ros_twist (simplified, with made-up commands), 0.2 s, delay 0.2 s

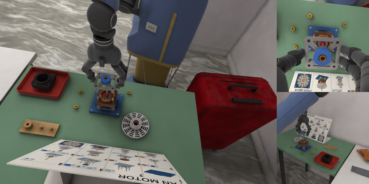R 615 -123 177, -1 2 -100, -23 97 2, 79, tips 0 -52 177, 15 49 178, -15 49 178. Base. Camera 1002 61 688, -60 -7 -80, -29 95 13

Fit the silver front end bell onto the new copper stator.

twist: {linear: {x: -0.004, y: 0.004, z: -0.037}, angular: {x: 0.00, y: 0.00, z: 0.00}}
gripper: {position: 0.064}
thumb: {thumb_x: 0.000, thumb_y: 0.000, thumb_z: 0.000}
index: {index_x: 0.000, index_y: 0.000, index_z: 0.000}
middle: {middle_x: 0.000, middle_y: 0.000, middle_z: 0.000}
cmd_vel: {linear: {x: 0.000, y: 0.000}, angular: {z: 0.00}}
